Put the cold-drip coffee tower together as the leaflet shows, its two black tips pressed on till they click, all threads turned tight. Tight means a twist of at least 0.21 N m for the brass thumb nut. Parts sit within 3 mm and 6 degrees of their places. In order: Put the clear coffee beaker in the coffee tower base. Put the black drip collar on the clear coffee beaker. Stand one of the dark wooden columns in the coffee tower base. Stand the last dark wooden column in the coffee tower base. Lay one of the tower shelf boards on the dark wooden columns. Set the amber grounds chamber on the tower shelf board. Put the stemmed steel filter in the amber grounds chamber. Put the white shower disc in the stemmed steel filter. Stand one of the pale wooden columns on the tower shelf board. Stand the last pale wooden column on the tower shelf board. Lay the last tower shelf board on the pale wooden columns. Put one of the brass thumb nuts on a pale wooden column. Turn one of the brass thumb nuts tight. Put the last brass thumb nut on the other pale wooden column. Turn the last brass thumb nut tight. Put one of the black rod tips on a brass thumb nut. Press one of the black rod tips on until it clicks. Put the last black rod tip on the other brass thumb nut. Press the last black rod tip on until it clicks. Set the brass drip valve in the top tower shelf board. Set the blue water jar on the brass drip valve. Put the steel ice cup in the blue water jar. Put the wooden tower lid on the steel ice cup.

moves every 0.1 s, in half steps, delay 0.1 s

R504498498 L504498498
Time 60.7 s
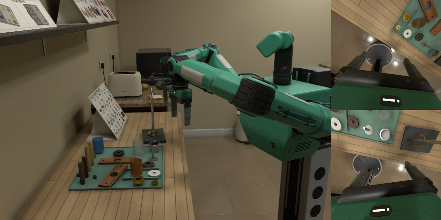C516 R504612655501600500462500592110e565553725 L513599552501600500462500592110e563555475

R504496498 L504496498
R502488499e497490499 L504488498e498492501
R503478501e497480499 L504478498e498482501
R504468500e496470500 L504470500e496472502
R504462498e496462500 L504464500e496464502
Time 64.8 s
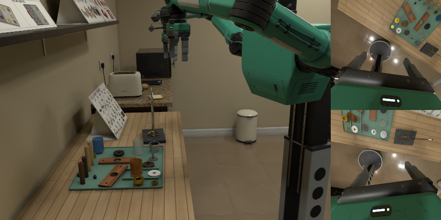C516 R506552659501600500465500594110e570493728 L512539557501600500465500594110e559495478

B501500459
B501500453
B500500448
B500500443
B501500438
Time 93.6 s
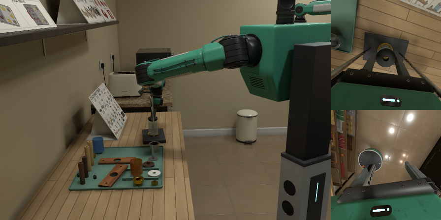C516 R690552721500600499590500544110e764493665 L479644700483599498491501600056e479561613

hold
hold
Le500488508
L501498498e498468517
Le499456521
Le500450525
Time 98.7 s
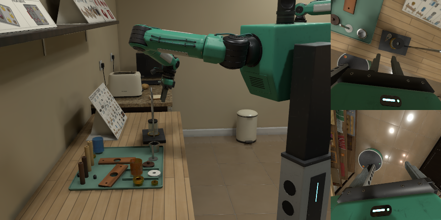C516 R690552721500600499590500544110e764493665 L494612684475597495483500599032e474520608

L475462411496490509500e477508419
L460480407495488512500e479518417
L446498404497488511500e484522413
L435514401495488514500e483538403
L428524399495486514500e490540405
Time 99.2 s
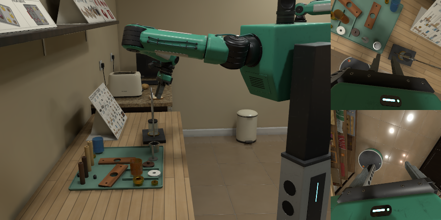C516 R690552721500600499590500544110e764493665 L486603660466594490474500597032e469520585

L425532400495486514500e498538412
L422536405493486514500e502546413
L422538406494486516500e507538422
L422538406494486516500e510526427
L424536406493486514500e511522431
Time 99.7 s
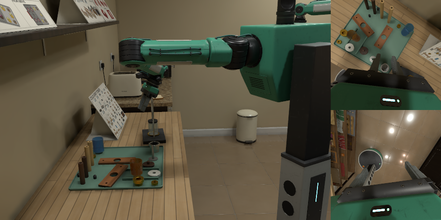C516 R690552721500600499590500544110e764493665 L465612633456588481461501592032e469532559

L424536406493486514500
L426536405493488514500
L424536406493488512500
L424538406495488512500
L426536405495488512500
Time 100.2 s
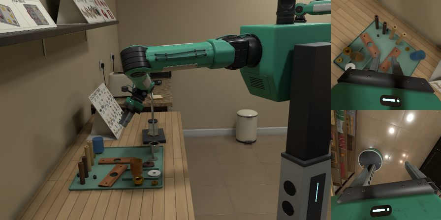C516 R690551721500600499590500544110e764493665 L445623608448580469450501587032e474537541

L427536407494490510500
L427536409494490510500
L430538413494492510500
L436538421496494507500
L447536437497494505500
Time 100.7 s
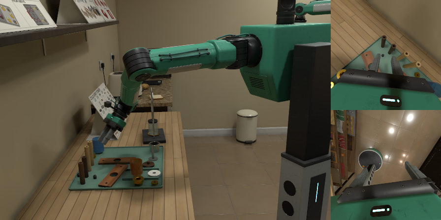C516 R690551721500600499590500544110e764493665 L424634582445573460442501581032e477538533

L457532455
L472526472
L483518484
L494508493
hold
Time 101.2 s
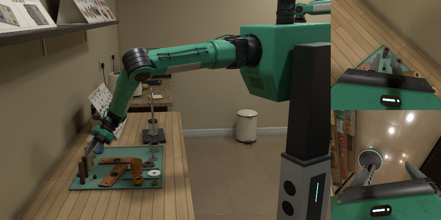C516 R690551721500600499590500544110e764493665 L413642571444571457440501580032e476539535

hold
hold
hold
L495508495
L487518489499500502500
L479526483
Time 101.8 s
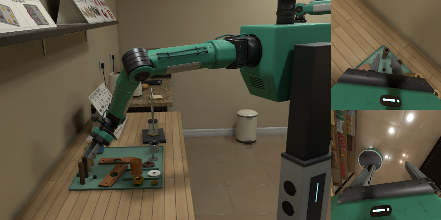C516 R690551721500600499590500544110e764493665 L412644570444571457440501580032e476539536

L476532479
L476532479
L479530481
L483520484e498512515
L489512490e500512506
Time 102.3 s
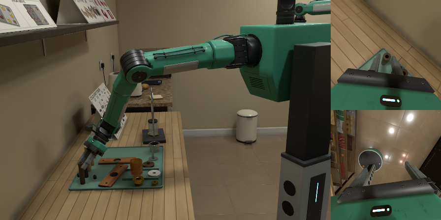C516 R690551721500600499590500544110e764493665 L406653565444570456440501580032e473541543

L496504493
L500500500502500500483
hold
hold
hold
L501496498500500500492
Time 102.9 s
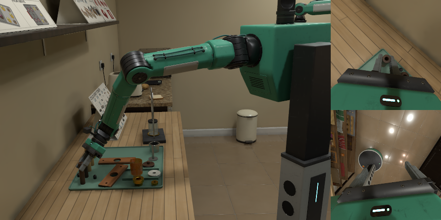C516 R690551721500600499590500544110e764493665 L404654564444571457440501580021e473543544

L501494498
L503488497
L504480499
L502474500
L502466500
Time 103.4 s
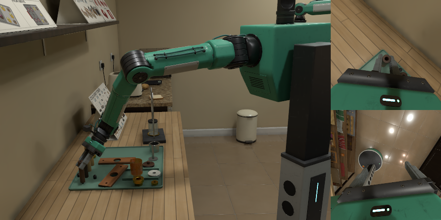C516 R690551721500600499590500544110e764493665 L404651564444571457440501580021e474542542

L501460498
L502452500
L502442500498502500500
L506426507498504500500
L510414516500504502500
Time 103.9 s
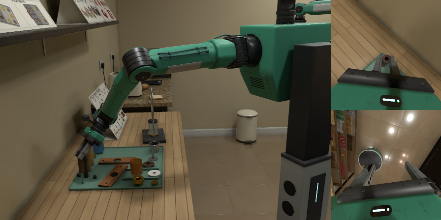C516 R690551721500600499590500544110e764493665 L405639564444571457441501580021e477538534

L519412532500506502500
L529418550500506500500
L540428574500508500500
L546436591500510500500
L551448602500510500500
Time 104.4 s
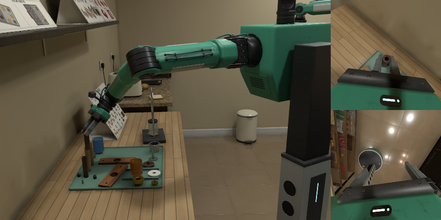C516 R690551721500600499590500544110e764493665 L412617579441571462446501584021e481535526

L557458607500510500500
L557464607500510500500
L557464609500512500500
L557464609500512500500
Re499500502 L557464609500512500500e474500577
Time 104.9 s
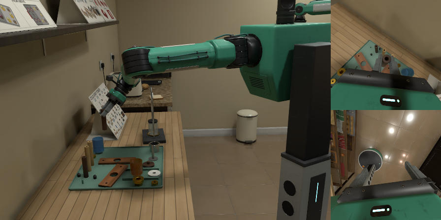C516 R690551721500600499590500544110e764493665 L426606609437571468455501589021e475537538

L557464609500514500500e474494585
L557462609500514500500
L558466607500514500500
L559466609500514500500
L557464609500512500500
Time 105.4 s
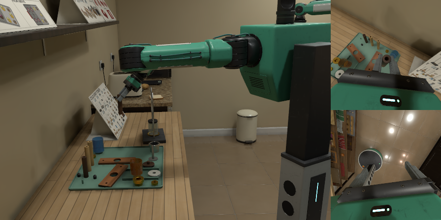C516 R690551721500600499590500544110e764493665 L441597640433571476467501594021e469537560

L555464610500512500500e496490604
L557464609502512500500e502488605
L557464607502512500500e508490605
L557464607500512500500e514490604
Re499496502 L557464607500512500500e521486606
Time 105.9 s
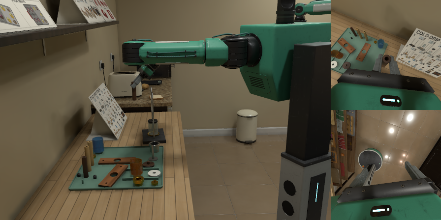C516 R690552721500600499590500544110e764493665 L456588671431571484478501598021e468534588

L558464607500512500500e530484608
L558464607502512500500e535484605
L556464603502510500500
L552466598500508500500
L543478586500506502500
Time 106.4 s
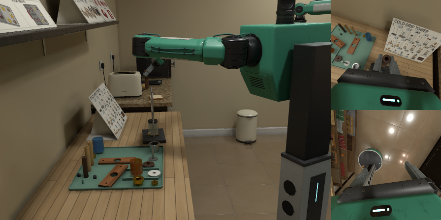C516 R690552721500600499590500544110e764493665 L471578701430571490488501599021e476530616

L531486573502506501500
L515498552502504500500
L501510535
L490518517e513504519
L485520504
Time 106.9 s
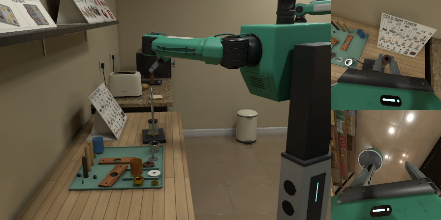C516 R690552721500600499590500544110e764493665 L476578717430571493491501600021e485531632

L487512497
L495504495
hold
hold
hold
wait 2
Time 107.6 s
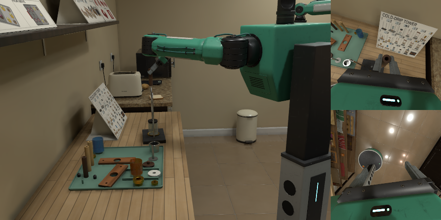C516 R690552721500600499590500544110e764493665 L474580718430571493491501600021e485531633

L497498495
hold
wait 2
L501500496
L501504496
L499506496
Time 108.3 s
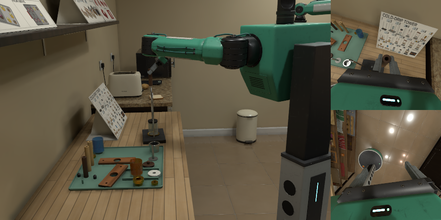C516 R690552721500600499590500544110e764493665 L474580717430571493491501600021e485531632

L499506496
L499506496
L499506496
L499508496
L499508496
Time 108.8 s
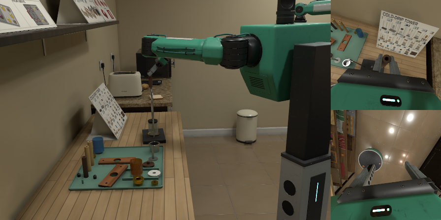C516 R690552721500600499590500544110e764493665 L474583717430571493491501600021e485532632

L499508496
L499510496
L499508496
L499508496
L499506496
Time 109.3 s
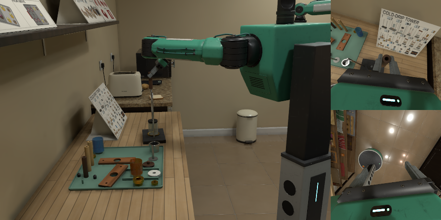C516 R690552721500600499590500544110e764493665 L474585717430571493491501600021e485534632

hold
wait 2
L499504496
L499516496
L499532496
L499546496498500500500
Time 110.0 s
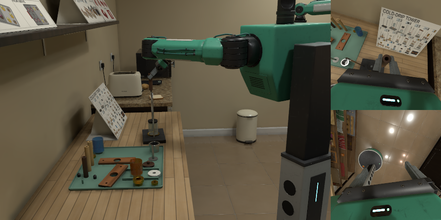C516 R690552721500600499590500544110e764493665 L474588717430571493491500600021e485535632

L499556496
L499566496
L499572494
L499576494
L499578494
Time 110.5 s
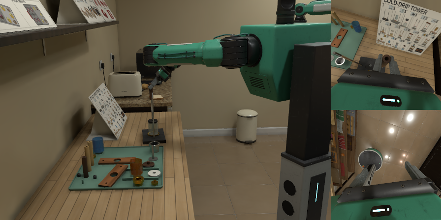C516 R690552722500600499590500544110e764493665 L474604717430571493491501600021e487544634

L499578494
L499576496
L499576496
L499576496
L499578496
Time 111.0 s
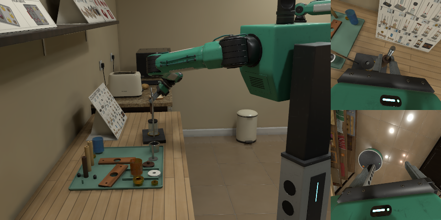C516 R690552721500600499590500544110e764493665 L474625717430571493491501600021e490556636

L499574496
L499568496
L499558496500500500500
L499548496
L500536498
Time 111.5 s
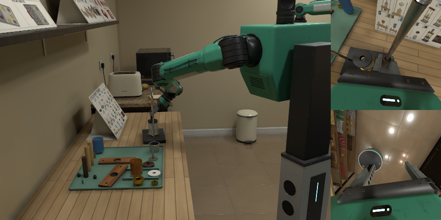C516 R690552722500600499590500544110e764493665 L475645717430571493491501600021e496567638

L500524498
L501512496
L501504496
hold
hold
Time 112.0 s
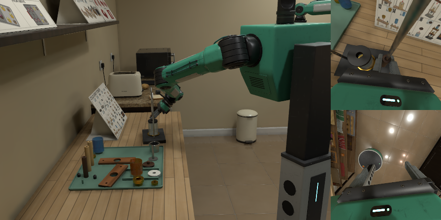C516 R690552721500600499590500544110e764493665 L475651717429570493491501600021e498571638

L500498498500500500500
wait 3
L499500496502500500514
hold
L498498499500500500500
hold
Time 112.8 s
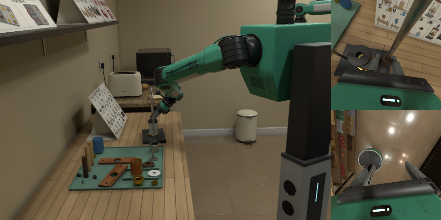C516 R690552721500600499590500544110e764493665 L475651717429570493491501600035e498571638

L501496498
L509490496
L518478497500500498500
L527460499
L529442499500500500503
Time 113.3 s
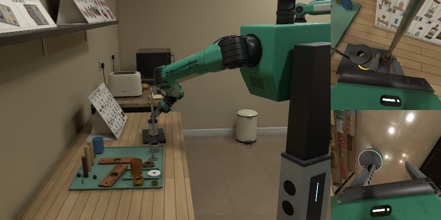C516 R690552721500600499590500544110e764493665 L477649717429570493491501600035e498570638

L525422500e486464502
L516404500e482452501
L508388498500500500500e476444494
L503382497e478442493
L499380494500502500500e477440489
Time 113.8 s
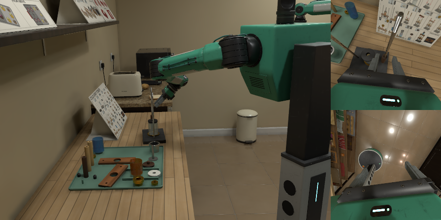C516 R690552721500600499590500544110e764493665 L482626718429570493491501600038e492559637

L496384491
L488398478
L484414469
L478438456500500498500
L471456443e467476453
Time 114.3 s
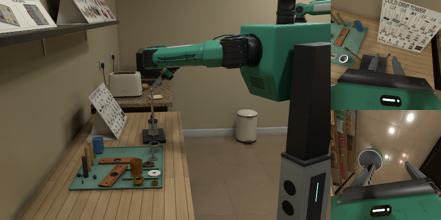C516 R690552721500600499590500544110e764493665 L481597714429570494493501600038e485545632

L465478428500502500500e461480436
L461498419
L456518408
L450532401500500500500
L448540396500502500500e468508399
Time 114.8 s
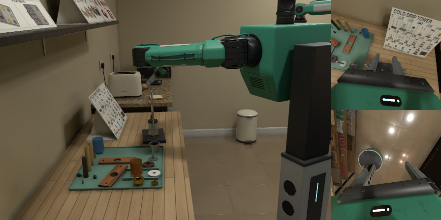C516 R690552721500600499590500544110e764493665 L471593695430571495494501600038e475542612

L450542393e473504395
L450544395500502500500e479502394
L450544395
L450542395
L450542395500502500500
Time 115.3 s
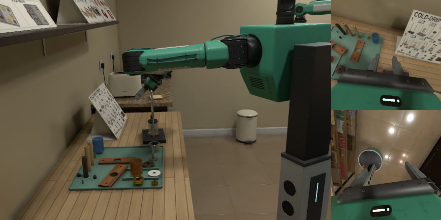C516 R690552721500600499590500544110e764493665 L458605666430571497496501600038e468544582

L451542397
L450542395500502500500
L450542395
L450542395500502500500
L450542395
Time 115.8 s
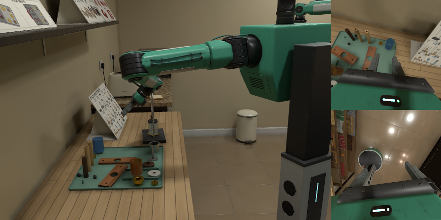C516 R690551721500600499590500544110e764493665 L444617638430571498497501600038e470543554

L450542395500502500500
L453542397
L453542397500502498500
L451542397
L450542395500502500500
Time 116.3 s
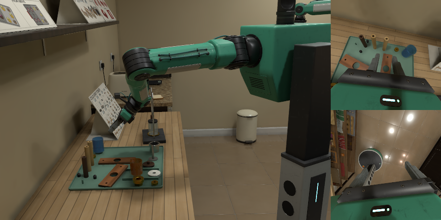C516 R690551721500600499590500544110e764493665 L431629609430572499499501600038e477537533

L452542401
L452542409
L455542429
L458540451
L467532475500502500500
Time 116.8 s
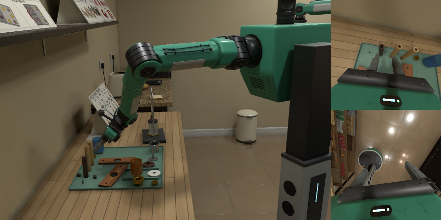C516 R690551721500600499590500544110e764493665 L417641584430572500500501600038e481534526

L475524492
L487512497
L498502499
hold
hold
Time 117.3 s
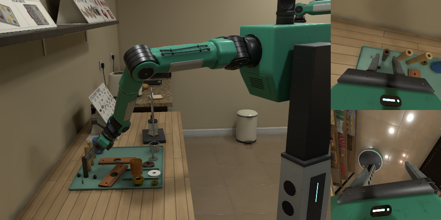C516 R689551721500600499590500544110e764493665 L411647580430572500501501600038e479536529

hold
hold
hold
L504498501
hold
hold
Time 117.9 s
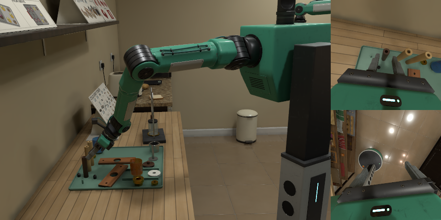C516 R690551721500600499590500544110e764493665 L412647581430572500501501600038e479536529

L492506500
L479514499
L473522499498500500500
L473526499
L479522499
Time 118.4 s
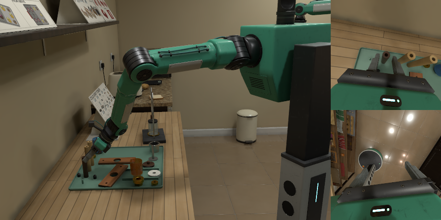C516 R690551721500600499590500544110e764493665 L407651581430572500501502600038e478538532

L485512500
L494504500
L500500498500500500478
hold
hold
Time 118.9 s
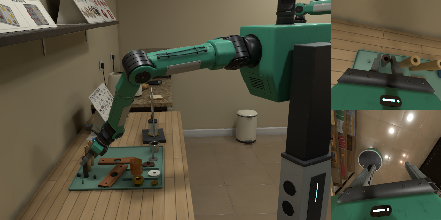C516 R690551721500600499590500544110e764493665 L404654581430572500501502600021e476541536

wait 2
L502494500
L502488500500500500490
L502480500
L501472498
L501466498
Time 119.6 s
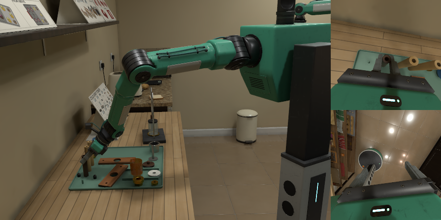C516 R690551721500600499590500544110e764493665 L404652581430572499501502600021e477540535

L504462499
L501454498
L502444500
Re499500504 L505428503e522482457
L511414512500502500500
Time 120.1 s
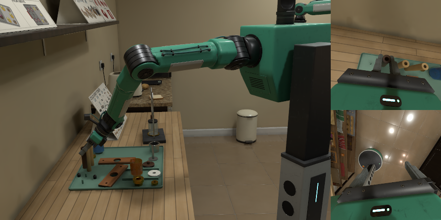C516 R690551721500600499590500544110e764493665 L404641581430572500501502600021e480535528

L523410527502504500500
L535412541500504500500
L544416559500506502500
L554424573500506502500
L560436582500506500500
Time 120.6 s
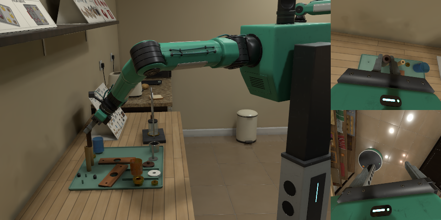C516 R690551721500600499590500544110e764493665 L411618591430572502505501600021e486531519

L566444586500506500500
L566448588500506500500
L569450590500506500500
L569452590500506500500
L569452590502506500500
